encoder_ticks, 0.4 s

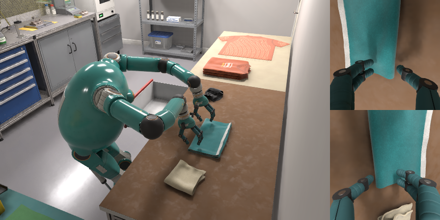R joints 87 86 -66 129 70 -85 100, 464 -308 862, 28 -19 -94, 79 -51 34, 50, tips 0 -34 146, 12 33 146, -12 33 147. L joints 107 21 -70 71 -109 76 -142, 587 -121 863, 28 -20 -94, -77 54 -35, 50, tips 0 34 146, 12 -33 147, -12 -33 147. Torso joints 406. Base. Camera 180 -1364 1738, 11 84 -53, 99 -15 -3
3033,3028,1302,3513,2842,1086,3184,50,0,-34,146,12,33,146,-12,33,147,3270,2290,1255,2855,805,2910,434,50,0,34,146,12,-33,147,-12,-33,147,406,0,0,2048

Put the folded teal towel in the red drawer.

3011,3018,1292,3507,2813,1102,3189,50,0,-34,146,12,33,146,-12,33,147,3256,2283,1245,2846,794,2892,431,50,0,34,146,12,-33,147,-12,-33,147,406,0,0,2048
